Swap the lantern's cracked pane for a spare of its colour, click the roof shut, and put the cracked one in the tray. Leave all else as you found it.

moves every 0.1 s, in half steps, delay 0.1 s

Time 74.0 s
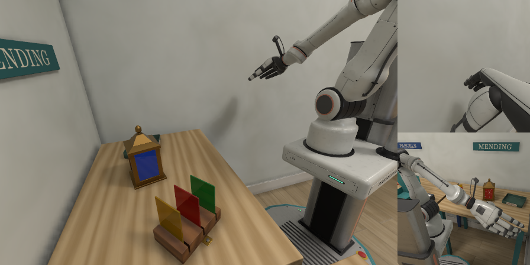C524 R581536529432557545549490587136t521485675i530648677m506649678r482650673l460647646e629467376

hold
R499504498
R499512498e500514500
R500526500e500528500
R498538501e501538502
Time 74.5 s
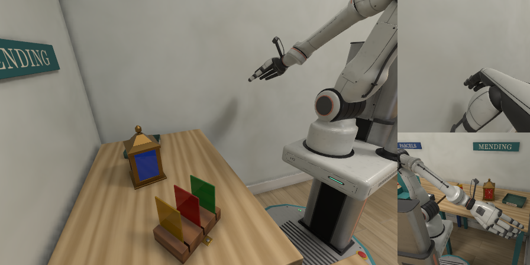C524 R581539529432557545549491587136t521485675i530648677m506649678r482650673l460647646e629470376

R497548499e500540504
R499550498e500540504
R499544498e499540503
R500540500e500540500
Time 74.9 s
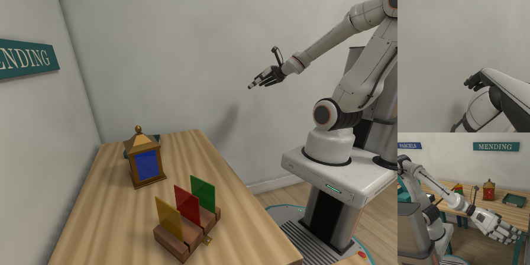C524 R581549529431557545549491587136t521485675i530648677m506649678r482650673l460647646e629479377

R497540499e500540500
R497540499e500540500
R500538500e500540500
R500538500e499542498
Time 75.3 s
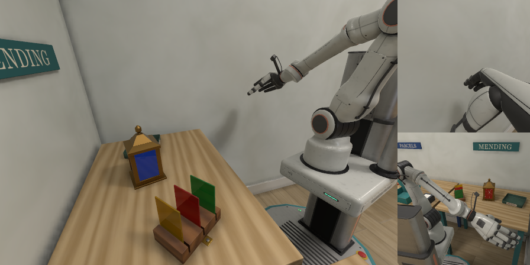C524 R581558529431557545549490587136t521485675i530648677m506649678r482650673l460647646e629487377

R499540498e500542500
R499538498e502542499
R499538498e500540500
R500538500e500540500
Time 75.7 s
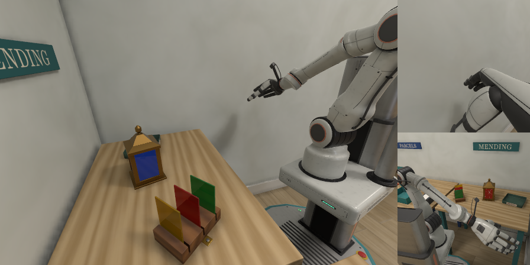C524 R581567529431557545549490587136t521485675i530648677m506649678r482650673l460647646e629496376

R498536501e500542500
R498528501e502544495
R499516498e502530495
hold
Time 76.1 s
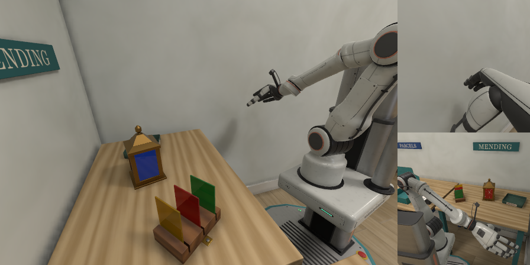C524 R580573529431557545549491587136t521485675i530648677m506649678r482650673l460647646e629505376

hold
hold
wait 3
Ri501500500r500491501l500499501
Ri502500500m502500500r500454496l502475509
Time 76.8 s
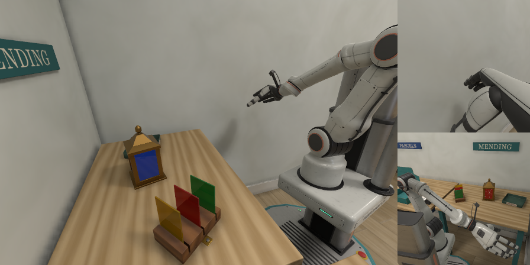C524 R581573529431557545549490587136t521485675i530648677m506649678r482650673l460647646e629505376

Ri503500500m503500500r502414462l507431500
Rr503424433l510412463
Rr503460430l507440435
Rr501492460l502480442
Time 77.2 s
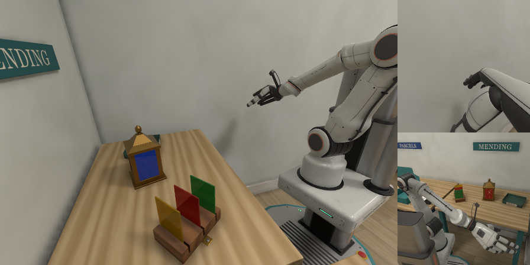C524 R581573529431557545549491587136t521484675i533648677m508649678r484559621l469561629e629505376

Ri501500500r501499486l500500473
Rr500500497l501500496
R495500498501498497500t500505501i500492501m500495500r500500498l501500497
R489500497502496495500t500510501i500487501m500489500
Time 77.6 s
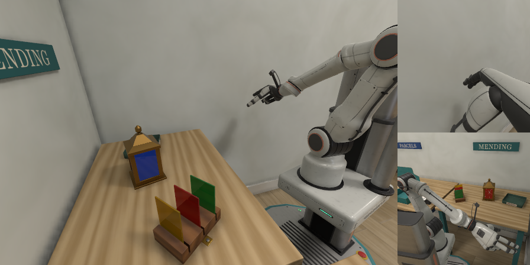C524 R581573529432557545549490587136t521484675i534648677m509649678r486557596l470555588e629505376

R478498494501494490500t500511501i500486500m500488500
R465498490501488486500t500513500i500489500m500488500
R449500487503484480500t500512500i500488500m500488500
R441500485504480475500t500512500i500487500m500488500
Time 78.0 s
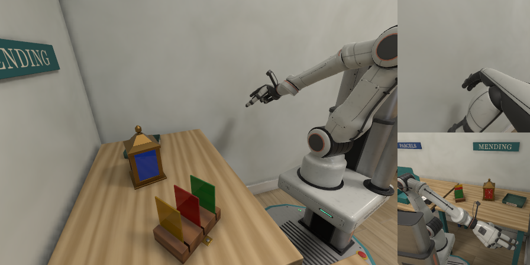C524 R575573527434563541542485590111t522500677i533630678m508634678r486557594l470555585e631504377

R436500480505476472500t500513500i500488500m501488500
R433502478505476472500t500512500i500488500m501488500
R433502478504476475500t500511500i500488500m500488500
R434500475504474475500t500510500i500488500m500488500
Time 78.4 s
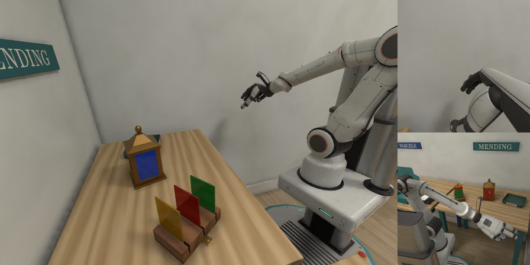C524 R562574523442575533522475594080t522515677i533614678m509618678r486557594l470555585e636504380

R434498472506474474500t500510500i500488500m500488500
R433498471504474475500t500510500i500489500m500488500
R432496469504472475500t500509500i500495500m500488500
R431494467505472476500t500509500i500496500m500495500
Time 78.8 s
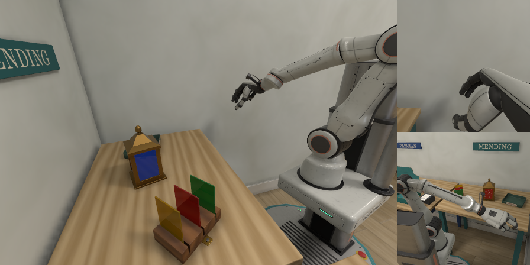C524 R549574516453584526498470595053t522527677i533599678m509603678r486557594l470555585e638502386

R431494467506472478500t500501500
R430492465506472478500t501516497i499490498m500492497r500501497l500500497
R431488463506472478500t500502500i500499500m500498500r500500499l501500500
R430488461506470478500t500511498i500496499m500495499r500500499l501500499
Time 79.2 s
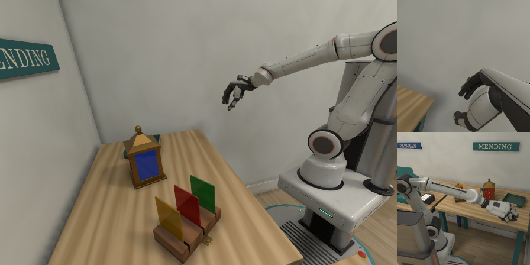C524 R535572509464591522473467591034t522538675i533593677m509595677r486557593l469555583e638501392

R430486461507470480500t499496501i501505501m500503501r500500502l500500501
R429486459508470482500m500502501r500500501l500500501
R427482456508470482500
R426482454508470482500
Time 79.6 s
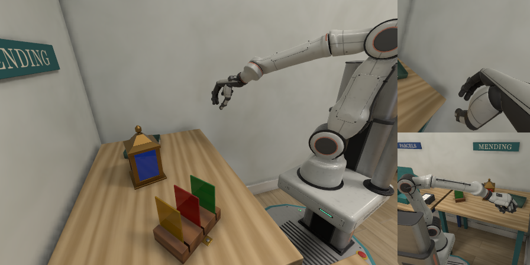C524 R520570500475594521449469580038t521537676i534596678m509597678r486557594l470555585e635500398

R426480454509470483500
R425480452507468484500
R426478450507468484500
R424478446508468486500
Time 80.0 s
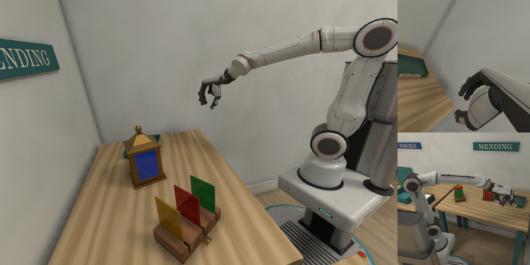C524 R504566490484596523428473563039t521536676i534597678m509597678r486557594l470555585e629498405

R424478442508468486500
R426478441509468488500
R424478437509466488500
R424478433509466488500
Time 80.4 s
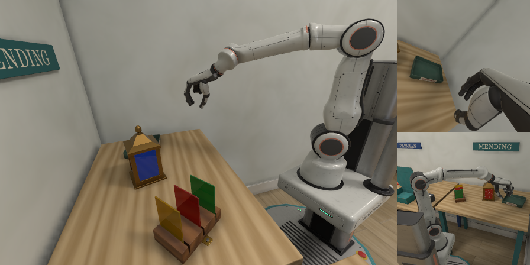C524 R488561477489596527412478542039t521536676i534597678m509597678r486557594l470555585e621498409

R424480430509468491500
R427480426509468491500
R430480424510466492500
R431480422510466492500
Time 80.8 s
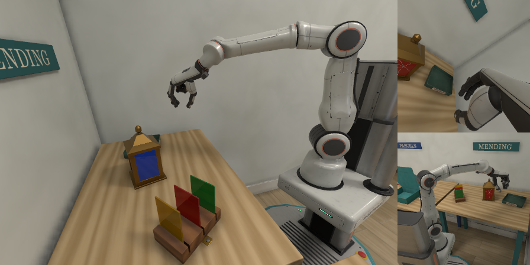C524 R472557462491594533403485517039t521536676i534597678m509597678r486557594l470555585e610499412

R435482420510466492500
R434484415508466493500
R441486414509468495500
R443486410509468495500
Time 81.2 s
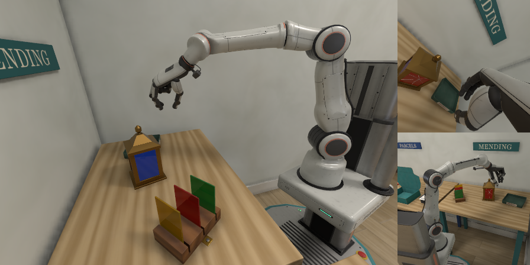C524 R457554444489592538401492491039t521536676i534597678m509597678r486557594l470555585e599501412

R447488408510468497500
R449490409508468498500
R457490414507470496500
R463490422505472497500
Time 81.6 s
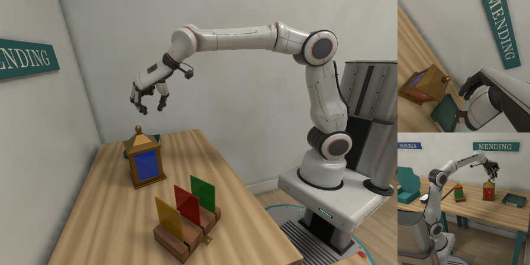C524 R445551424483589541406497467039t521536676i534597678m509597678r486557594l470555585e588505409

R472494438504478500500
R484496459503486501500
R492496477501492502500
R498496492
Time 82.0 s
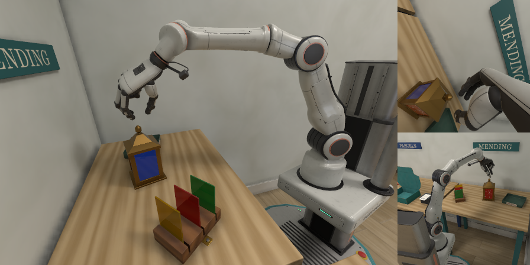C524 R439551411478588542412501453039t521536676i534597678m509597678r486557594l470555585e583507407

R502496499498498501500
hold
R502498503
hold
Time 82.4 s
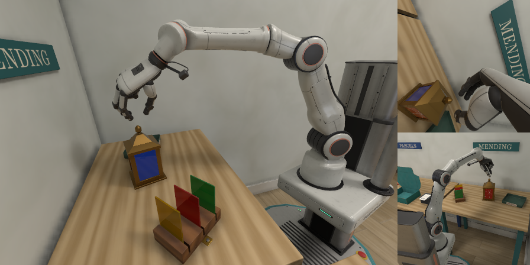C524 R439550410477588542412500452039t521536676i534597678m509597678r486557594l470555585e583507407

hold
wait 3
R504496500
R505496502
hold
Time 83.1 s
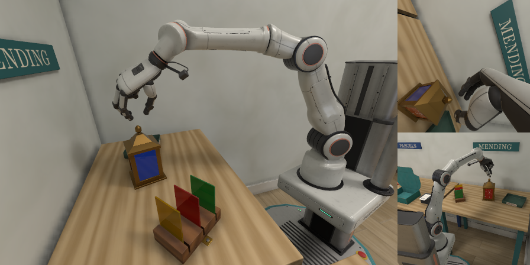C524 R439550411477588542412500452039t521536676i534597678m509597678r486557594l470555585e584507407

hold
hold
R500508496500502500500
R500520491
R498536488
